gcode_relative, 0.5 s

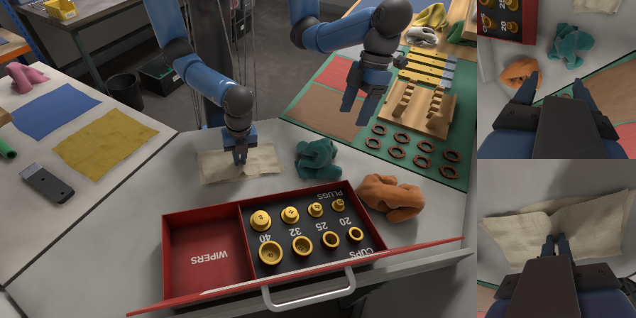R 491 -89 14, 0 0 -100, -15 -99 0, 12. L 578 199 182, 21 -19 -96, -96 14 -24, 70. Base. Camera 969 -246 625, -61 19 -77, 33 95 -2

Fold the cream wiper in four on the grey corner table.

T1 G91 G1 X-0.2 Y-0.1 Z0.0 A0.0 B0.0 C0.0 S27.9
